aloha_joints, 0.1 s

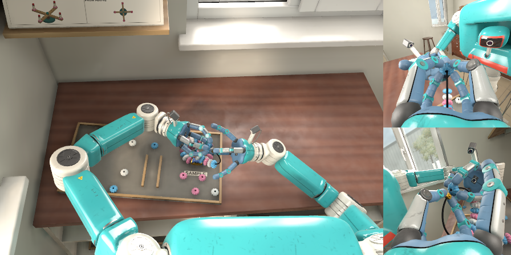R joints 40 19 -40 96 142 -44 67, 389 74 199, -18 92 35, 39 40 -83, 6, tips 0 -9 123, 75 0 122, 0 10 123, -75 0 122. L joints 71 56 -74 88 0 76 -152, 401 99 208, -53 -85 4, -63 42 65, 20, tips 0 16 123, 17 0 122, 0 -18 122, -17 0 122. Torso joints 368. Base. Camera -138 196 1080, 57 -5 -82, -3 -100 4
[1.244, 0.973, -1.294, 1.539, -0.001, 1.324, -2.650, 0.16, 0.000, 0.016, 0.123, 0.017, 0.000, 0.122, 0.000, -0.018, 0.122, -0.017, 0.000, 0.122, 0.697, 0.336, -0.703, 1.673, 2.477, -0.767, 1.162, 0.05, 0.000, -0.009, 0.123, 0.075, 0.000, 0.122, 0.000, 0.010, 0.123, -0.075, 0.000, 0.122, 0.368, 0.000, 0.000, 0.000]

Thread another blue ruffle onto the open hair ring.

[1.242, 0.974, -1.293, 1.532, -0.003, 1.333, -2.649, 0.05, 0.000, 0.012, 0.121, 0.012, 0.000, 0.120, 0.000, -0.011, 0.119, -0.012, 0.000, 0.120, 0.697, 0.336, -0.703, 1.673, 2.477, -0.767, 1.161, 0.00, 0.000, -0.003, 0.119, 0.075, 0.000, 0.122, 0.000, 0.001, 0.118, -0.075, 0.000, 0.122, 0.368, 0.000, 0.000, 0.000]
